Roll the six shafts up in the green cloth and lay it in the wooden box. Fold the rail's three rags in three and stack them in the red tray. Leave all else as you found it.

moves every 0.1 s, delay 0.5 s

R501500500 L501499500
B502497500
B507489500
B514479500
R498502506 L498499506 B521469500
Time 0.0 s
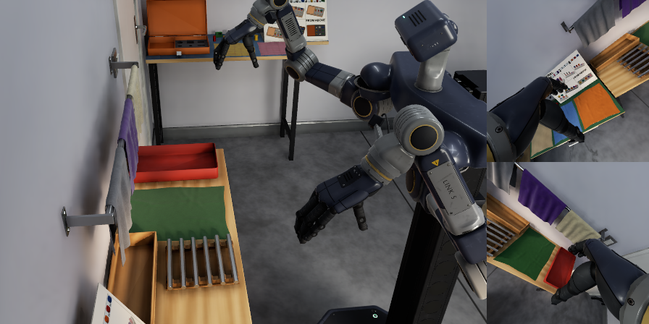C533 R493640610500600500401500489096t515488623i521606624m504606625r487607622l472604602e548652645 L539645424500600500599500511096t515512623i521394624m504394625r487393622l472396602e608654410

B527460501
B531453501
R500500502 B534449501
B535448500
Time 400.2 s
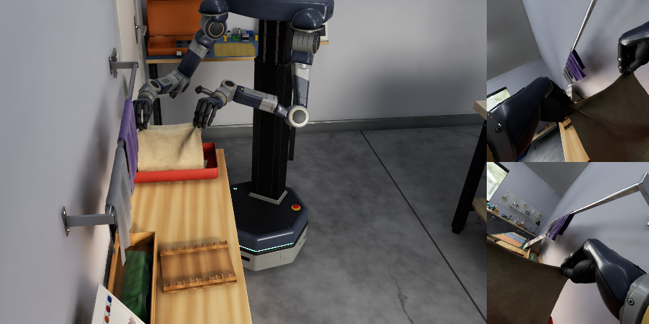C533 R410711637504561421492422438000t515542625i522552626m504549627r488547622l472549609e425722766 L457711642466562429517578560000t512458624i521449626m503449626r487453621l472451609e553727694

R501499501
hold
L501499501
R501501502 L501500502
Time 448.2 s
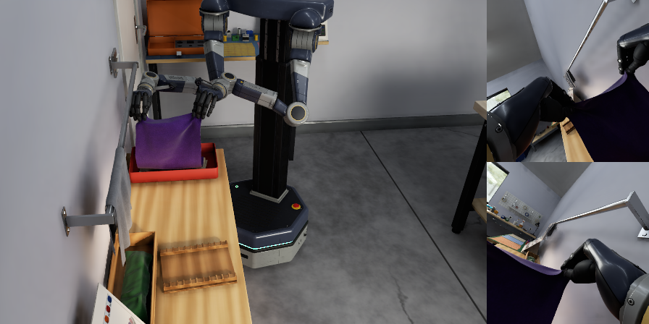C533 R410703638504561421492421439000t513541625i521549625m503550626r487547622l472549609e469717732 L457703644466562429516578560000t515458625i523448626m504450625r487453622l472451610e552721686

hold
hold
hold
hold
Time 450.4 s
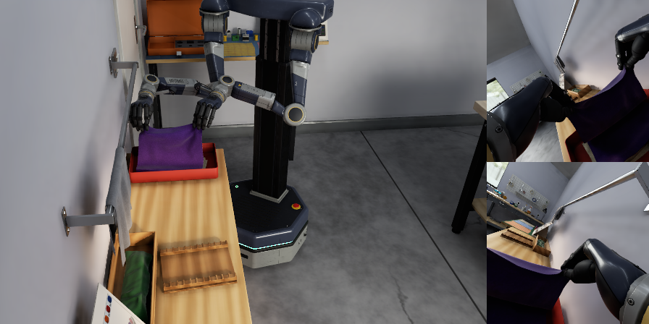C533 R408720651506574433490434426000t513541625i521549625m503550626r487547622l472549609e469723740 L455721657469575441520566573000t516458624i523448626m504450625r487453622l472451610e551725694

R500513508504500499500 L500513508504500499500
R500509506503500500500 L500509506503500499500
R500505505503500500500 L500505503502500499500
R501502503 L501502501501500500500
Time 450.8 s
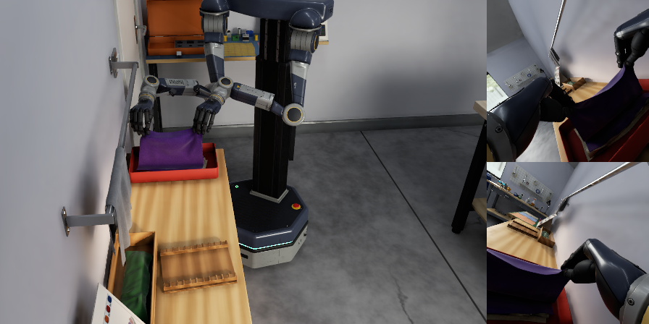C533 R408728656506580440489441420000t513541625i521549625m503550626r487547622l472549609e469725743 L455728661471580447522559578000t516458624i523448626m504450626r487453622l472451610e550726695

R501500501 L501500501
hold
hold
L501500500
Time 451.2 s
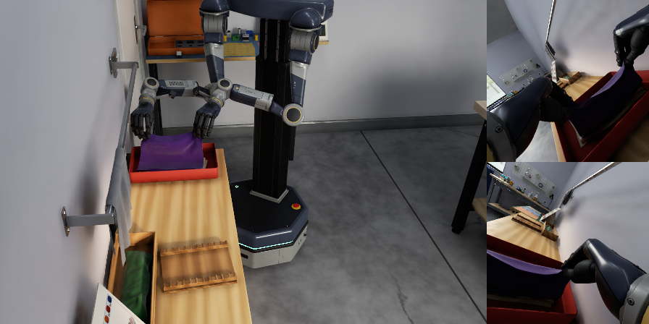C533 R407733659507583445489445417000t513541625i521549625m503550626r487547622l472549609e469726744 L455733664472583451523555580000t516458624i523448626m504450626r487453622l472451610e550727697

R501501498502500500500 L501502498502500499500
R501504496504500500500 L501505495504500499500
R501508493506500499500 L501508491507500498500
R501511490509500499500 L502511487509500498500
R501512489510500499500 L502511486509500498500
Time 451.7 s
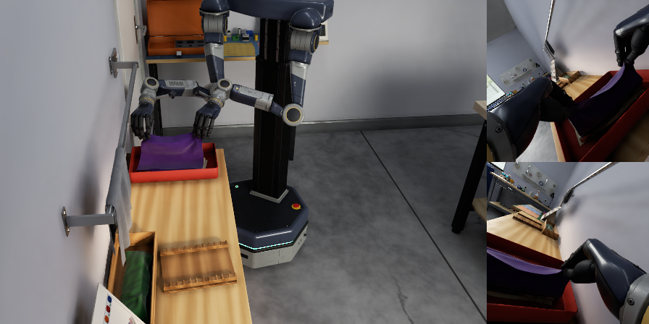C533 R407733659507583445489446417000t513541625i521549625m503550626r487547622l472549609e469726744 L455733664472583452523555581000t516458624i523448626m504450626r487453622l472451610e550727697

R502511489510500499500 L502512486510500497500
R502511489511500498500 L502511486510500497500
R502511488511500498500 L501511486510500497500
R502511486511500499500 L501512485511500496500
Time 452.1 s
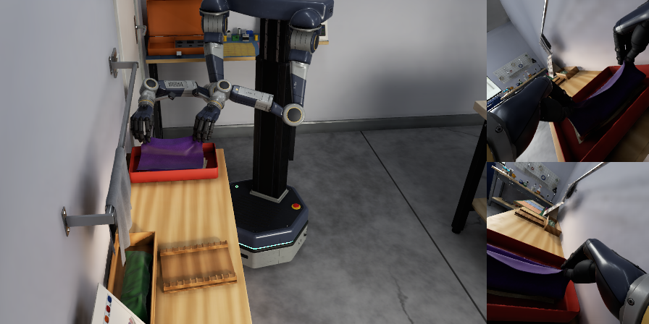C533 R407737656508588453488454412000t513541625i521549625m503550626r487547622l472549609e467724741 L455737660474588460524546586000t516458624i523448626m504450626r487453622l472451610e550726696

R502512486511500499500 L502512484511500496500e497492487
R501511487510500499500 L502511485510500497500
R501509488509500499500 L502509487509500498500
R501506492507500499500 L501507491507500498500
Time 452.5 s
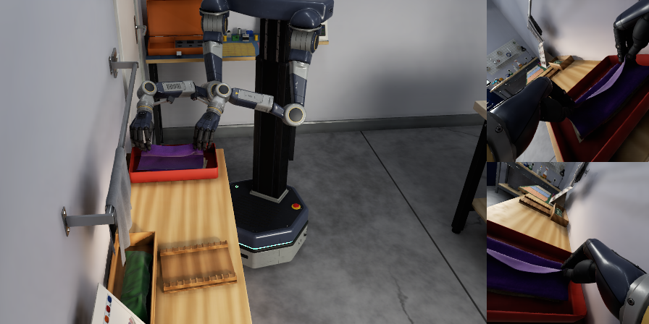C533 R408743652510594468487469406000t513541625i521550625m503551626r487547622l472549609e465720735 L456743654478594474525531592000t516458624i523448626m504450626r487453622l472451610e550725693

R502504495505500500500 L501504494505500499500
L501502498
R501500500
hold
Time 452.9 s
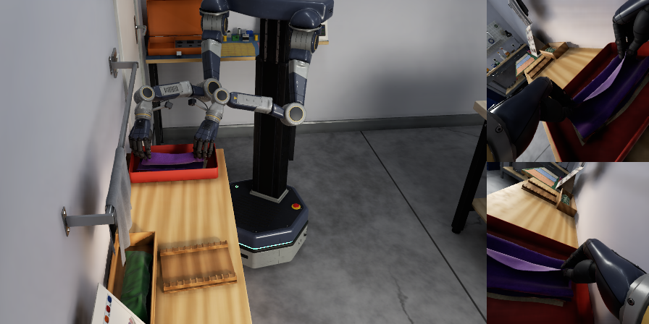C533 R409748646512598483487485402000t513542625i521550625m503551626r487547622l472549609e461714729 L456748648483598489526515595000t516457624i523448626m504450626r487453622l472451610e549722689

hold
R500499500503500499500 L501499500503498499500
R500499499506500499500 L502499499506496498500
R500499498510499499500 L502499498510494498500
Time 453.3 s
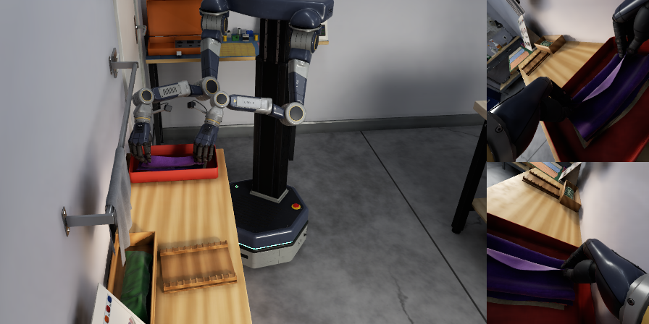C533 R409749644512598488487489401000t513542625i521550625m503551626r487547622l472549609e460713728 L456750647483598494527511596000t516457624i523448626m504450626r487453622l472451610e548721688

R501500497513499498500 L503499498513492498500
R500499497515499498500 L504498497514490497500
R500499497515498498500 L504499498514491497500
R500498498511498499500 L503499499511493498500
R500498500507499500500 L503499500508495499500
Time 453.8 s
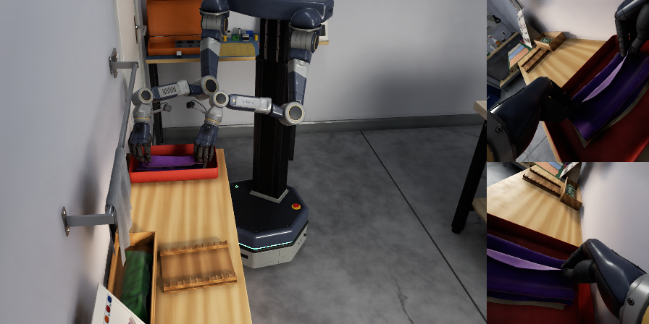C533 R409750644513599494488496401000t513542625i521550625m503551626r487547622l472549609e457710725 L457749646485599499523504597000t516457624i523448626m504450626r487453622l472451610e546720686

R500498501504500500500 L502499500504497499500
R500499501
hold
hold
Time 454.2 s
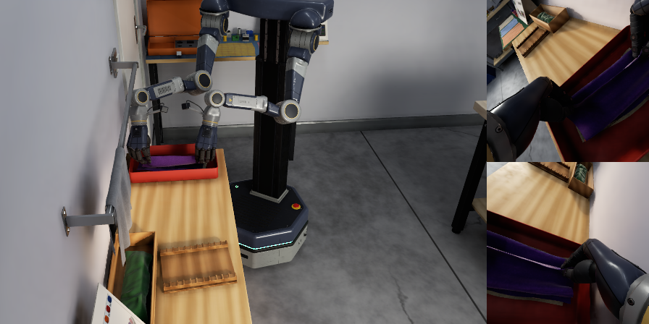C533 R409750643516597516490517402000t513542625i521550625m503551626r487547622l472549609e450700719 L458749646487598518510483598000t516457624i523447626m504450626r487453622l472451610e541716683

Rm501495497
Rt503510496i500495498m501500498r500505500l500504501 Lt500492497i498506498m500501499r500496500l500496500
Rt502497499i501508501m501509500r500509500l500510501 Lt500505499i498496499m499492499r499486501l499489500
R501499501t502488499i500514501m501513499r499520502l500516500 Lt499513500i498490500m500489500r500484500l499482501
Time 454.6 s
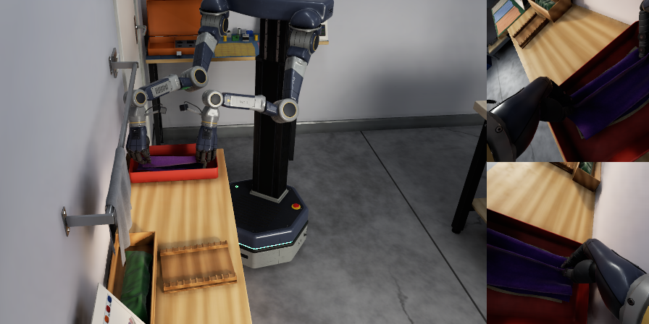C533 R409749643516596521490523403000t513542625i521550625m503551626r487547622l472549609e449698718 L458749646488597523506478597000t516457624i523447626m504450626r487453622l472451610e540715683

Rt503487500i499516501r500514501 Lt499515500i499491498m500488499r501490500l500487500
Rt501489500i499513499m500507500r500508499l501506499 Li500490499m500491500r501493499
Rt500496500i500505498l501504500 Lt500504501i500495500l501497499
Ri500501499r500501499 Lt500501500
hold
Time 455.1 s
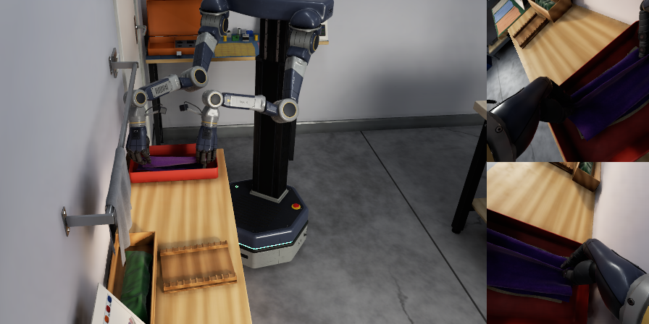C533 R409749643516597521490522403004t514538624i521555627m504559626r487557622l472559610e449698718 L459749646488597523506478597004t516462624i521443626m504443625r487441622l471440610e540715683

R501499501
R501499500 L500499500
R501498499499500500500 L500499499
R501497498498500500500 L501498498498501500500
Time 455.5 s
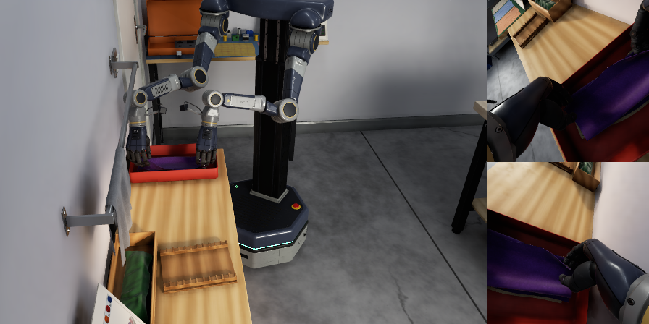C533 R409749643516597521490522403023t515528624i521566625m504565626r487566621l473567609e449698718 L459749646488597523506478597023t515472624i521434626m504434625r488434621l472432609e540715683

R502497496497500501500 L501497497496502501500
R502496495495500501500 L501496496496502501500
R502494494494500501500 L502494495495501500500
R502491494494501501500 L501491495493502501500
R502489495493501501500 L501489496492502501500
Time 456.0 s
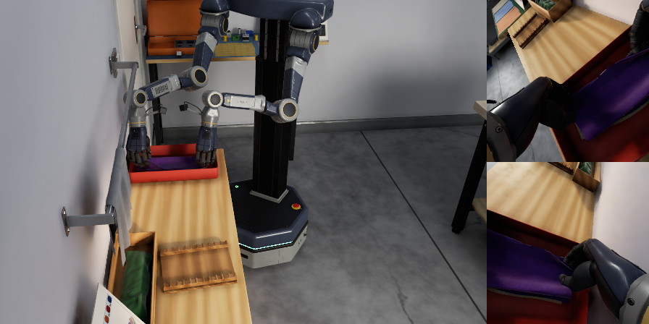C533 R409749642516597520490521403022t515528624i521566625m504565626r487566621l473567610e449698718 L458749645488597522506478597023t515472624i521434626m504434625r488434621l472432609e540715683

R502487497491501501500e511505501 L501487498491502501500e505498497
R502485501488501501500 L500485502489503502500
R502484504486501502500 L500484505487503502500
R501483507485501502500 L500483509485503502500
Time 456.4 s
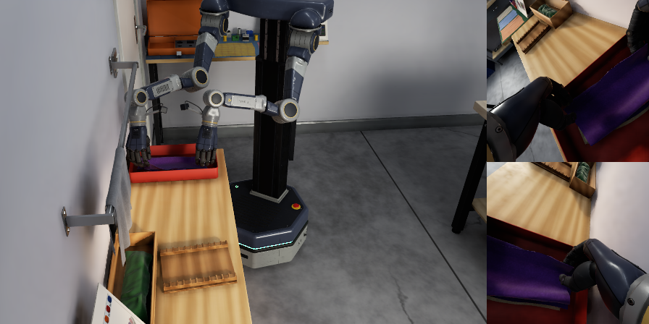C533 R409747639515598513490514402022t515528624i521566625m504565626r487566621l473567610e451699718 L459747643488598515509485599023t515472624i521434626m504434625r488434621l472432609e541715682

R500482508484501502500 L499482511483503503500
R500482509483501502500 L498483512483503503500
R500482510483500502500 L498483513484503503500
R500482513484500502500 L498482516484503503500
